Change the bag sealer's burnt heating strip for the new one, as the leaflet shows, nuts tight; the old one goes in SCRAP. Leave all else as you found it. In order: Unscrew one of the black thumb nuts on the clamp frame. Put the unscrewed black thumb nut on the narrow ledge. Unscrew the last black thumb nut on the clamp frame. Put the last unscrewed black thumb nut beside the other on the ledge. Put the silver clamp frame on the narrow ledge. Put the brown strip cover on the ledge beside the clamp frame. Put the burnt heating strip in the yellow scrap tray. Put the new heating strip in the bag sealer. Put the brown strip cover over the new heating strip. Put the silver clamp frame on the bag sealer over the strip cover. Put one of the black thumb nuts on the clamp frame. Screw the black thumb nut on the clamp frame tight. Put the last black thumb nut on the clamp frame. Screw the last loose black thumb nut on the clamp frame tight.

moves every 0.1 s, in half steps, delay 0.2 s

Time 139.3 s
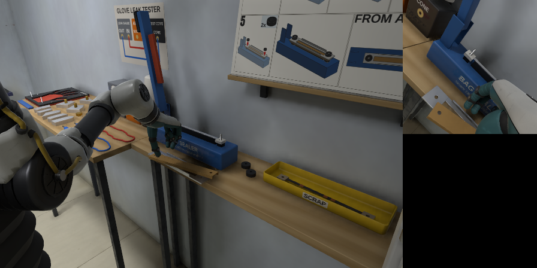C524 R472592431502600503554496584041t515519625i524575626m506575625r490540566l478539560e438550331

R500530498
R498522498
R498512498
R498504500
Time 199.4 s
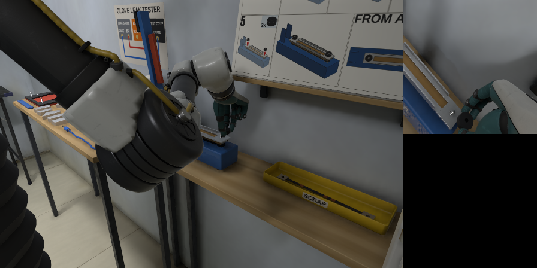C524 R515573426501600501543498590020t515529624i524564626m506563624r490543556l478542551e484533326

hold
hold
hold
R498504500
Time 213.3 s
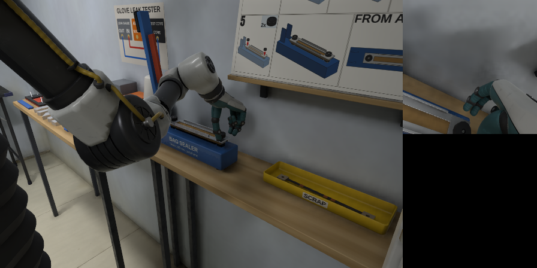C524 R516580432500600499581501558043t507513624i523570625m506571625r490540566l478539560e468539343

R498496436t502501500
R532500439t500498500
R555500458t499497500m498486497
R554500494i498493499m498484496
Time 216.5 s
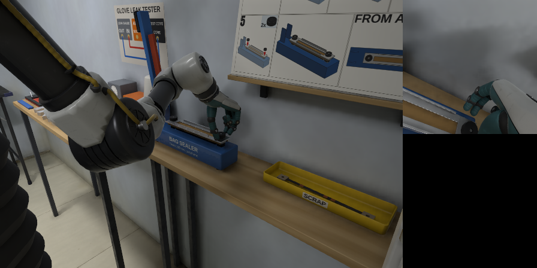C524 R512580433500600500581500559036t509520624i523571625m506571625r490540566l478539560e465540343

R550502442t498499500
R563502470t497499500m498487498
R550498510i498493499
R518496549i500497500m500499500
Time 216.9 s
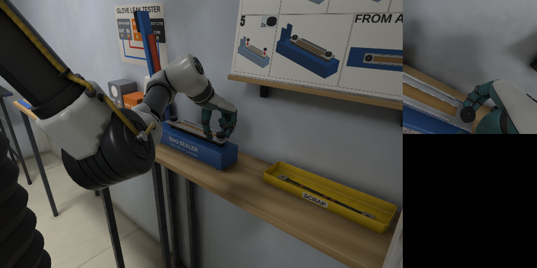C524 R513580425501600501581499559038t517523624i525577626m507575626r490540566l478539560e470541332

R482496567i500499500m500502500
R455496543i500501500
R444494514t513502501i500501500
R464494491t520501502
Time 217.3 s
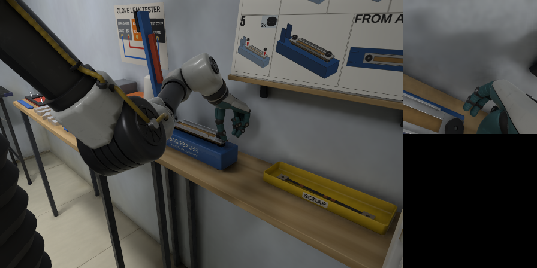C524 R520580430500600499582500558035t503520623i524570625m506570625r490540566l478539560e471538341

R497496478t517504501
R511498480t503501500
Rt498500500
R500496496t495499500
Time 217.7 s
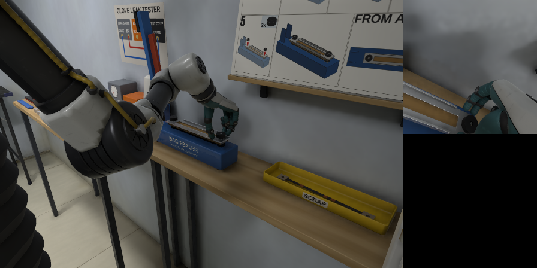C524 R514580429500600500581500558034t520523624i524571625m506571625r490540566l478539560e469540338

hold
hold
R498496500500470500500
R498498500500442500500
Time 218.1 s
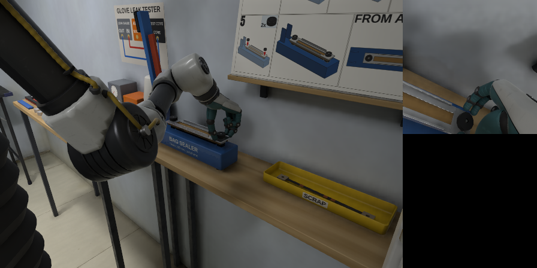C524 R515580428500600500582500558034t515522624i524571625m506571625r490540566l478539560e469540337

R498498498500428500500
R498496498500432500500
R498494498500456500500
R496496500
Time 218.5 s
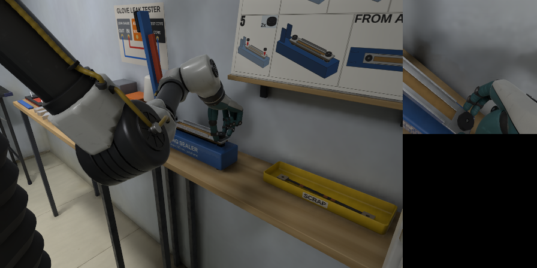C524 R514580428500600500559500581034t515522624i524571625m506571625r490540566l478539560e475538332

hold
hold
Ri500499500
hold
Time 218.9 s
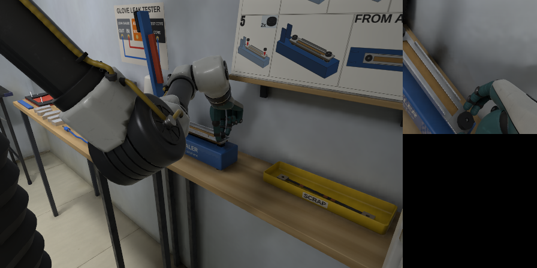C524 R514580428500600500542500591035t515522624i524572625m506571625r490540566l478539560e479536330

hold
R500498498
R498498498500498500500i500498500
hold
hold
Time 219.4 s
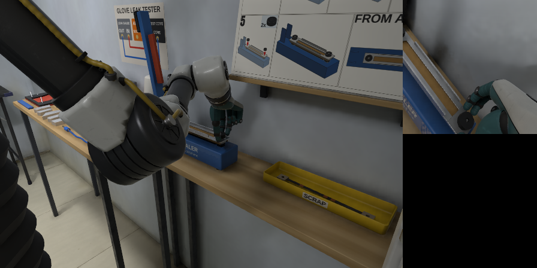C524 R514580428500600500542500591035t515522624i524572626m506571625r490540566l478539560e479536330

Rt500506500m500495500
Rt501507499i500495499m500497500
Rt502522494i499488497m500491497r500500498l501500498
Rt504536486i498480494m499485494r500500497
R498498500500506500500t504540482i498477493m499483492r500500497l501500497
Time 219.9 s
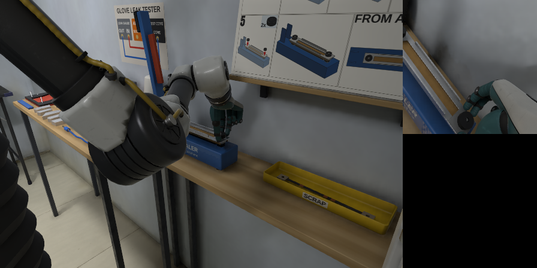C524 R514580428500600500541500591032t515523625i524572626m506569625r490540566l478539560e480536330

R498498500500536500500r500500497
R498498500500568500500r500500497l500500498
R498498500500586500500r500500497l500500498
R498498502500590498500t505536483i496475492m500488496r500500497l500500498
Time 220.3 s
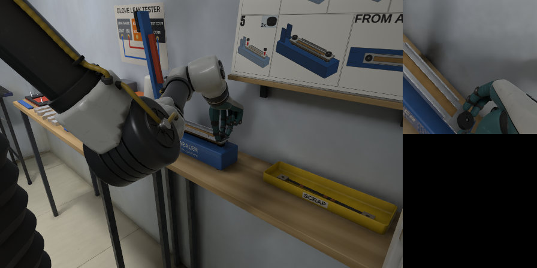C524 R514580428500600500562500578020t515531623i525569625m506562622r490540562l479540556e475538332

R500498504498590498500
R500498504498584500500t510534484r500501497l500501498
R500498502498556500500t514535483i496479492m500488495l500501498
Rt519535484i495481493l500501498
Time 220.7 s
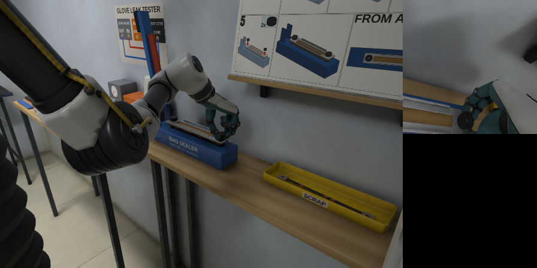C524 R514580428500600501594500533016t506533622i526565625m506562623r490540559l479540554e465541342

R500496496498506500500t522535483m499486494r500501499
hold
Rt523535482i494481492r499501499l500501499
Rt519527489i495486495m500489496
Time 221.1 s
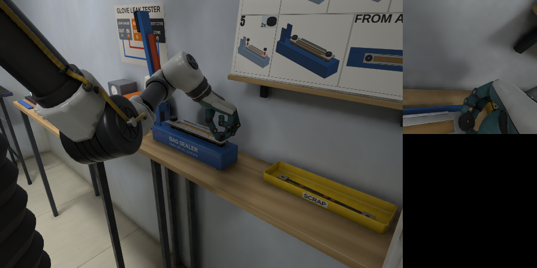C524 R514580429500600501598500517014t503533621i527563625m506562623r490541557l478541552e462540348

Rt506510498i498495499m500496499r501500500
Rt499499500i500501500m500501500r501499501l500499501
Rt499497500i500504500m500503500
Rt500496500i500506500m500505500
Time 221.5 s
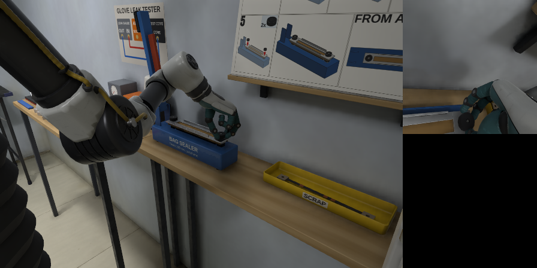C524 R514580428500600501599500517016t503532622i528563625m505563623r491542557l478542551e462540348

Rt506487501i499512500m501512501r499500503l501499503
Rt509488502i497508500m501508502r499499504
Rt509493502i497504500
Rm500501501r500501504l500500502
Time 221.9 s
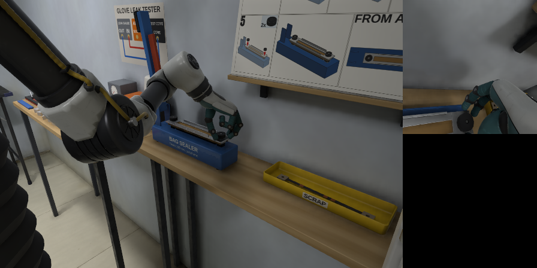C524 R514580428500600500599500516034t507523623i527573625m506572624r490541559l478540554e462540348

Rr500501504
R498494500t502500500i499500500r500500504l500500502
R498492500r500500502
R498490498r500499501l500500502
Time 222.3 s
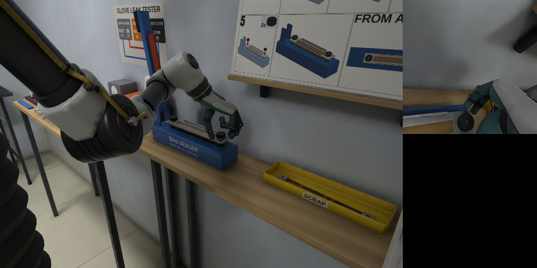C524 R514580428500600500599500516040t514519624i524574625m506574625r490541564l478540556e462540348

R498486498
R498482498r500500501
R498474498l501500501
R498470498
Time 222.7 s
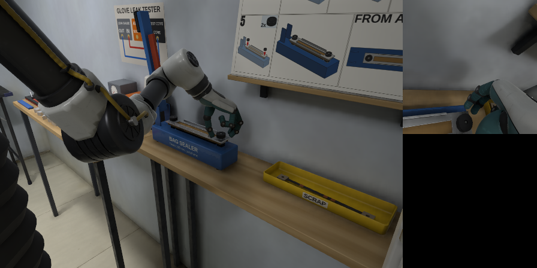C524 R514578428500600500599500516040t515519624i524574625m506574625r490540566l478540558e462539349

R498476498
Rl500499501
hold
hold
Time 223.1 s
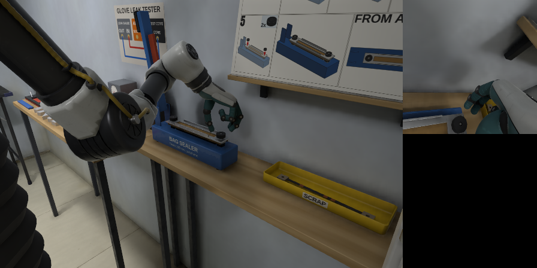C524 R514574428500600500599500516040t515519624i524574625m506574625r490541566l479540559e463539349

R488468488504494494500t500488500i500512500m500513500
R473442477510488486500t500476500i500524500m500525500
R461436463517480477500t500471499i500526500m500529500
R455448457525472469500
R452456454529466465500i500508498
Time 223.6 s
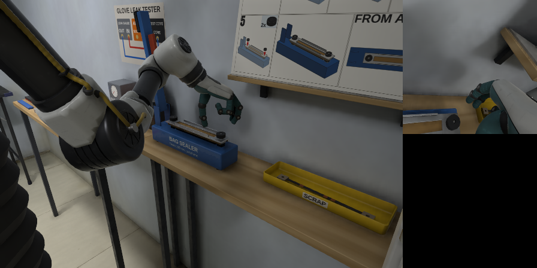C524 R511567426506600505597493522076t515502625i524593626m506593626r490541566l479539560e462541344

R453464456529466465500i500503499
R455470457527466465500
R455474459529466465500
R457476459529466465500
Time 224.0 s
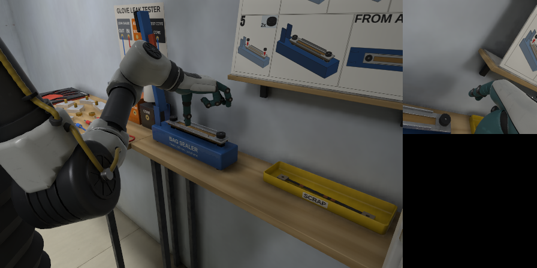C524 R503558417527592528585464539096t515488623i524604625m506606625r490541566l479539560e459547322

R457480457527466465500
R457492461523470473500
R463502469517478481500
R475504485510488490500
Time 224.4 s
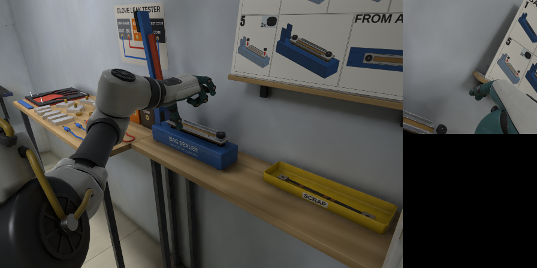C524 R495553409539576552562437547096t515488623i524606624m506606625r490541566l479539560e458544296

hold
hold
hold
hold
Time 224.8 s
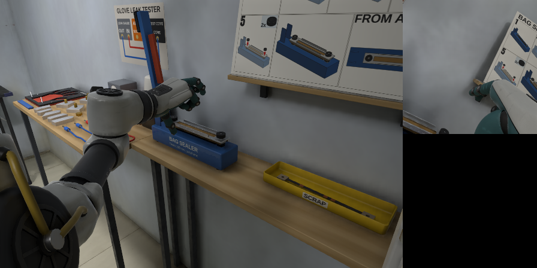C524 R491553406539570559554430547096t515488623i524606624m506606625r490541566l479539560e460540287

hold
hold
R498500504
hold
hold
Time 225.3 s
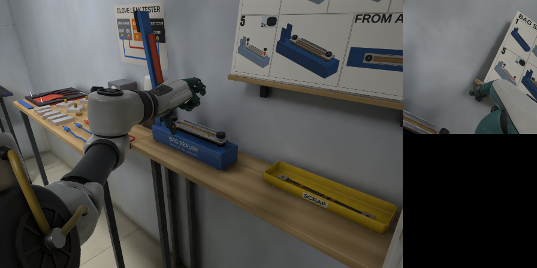C524 R491553406539571559555431547096t515488623i524606624m506606625r490541566l479539560e461540287

hold
hold
hold
hold
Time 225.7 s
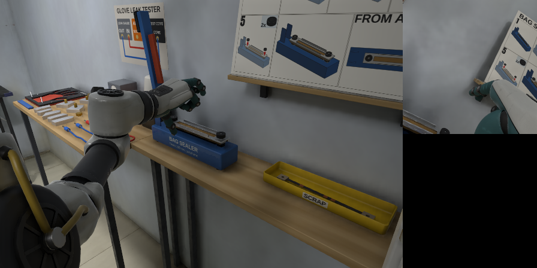C524 R491554407539571559555431547096t515488623i524606624m506606625r490541566l479539560e460540287

hold
hold
hold
hold
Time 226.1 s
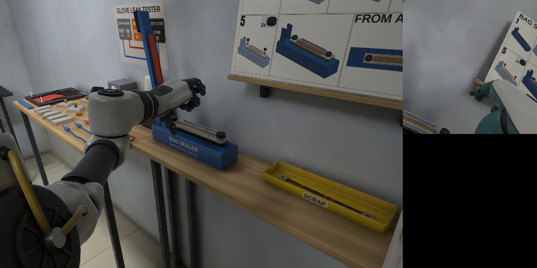C524 R491554407539571559555431547096t515488623i524606624m506606625r490541566l479539560e460540287

done
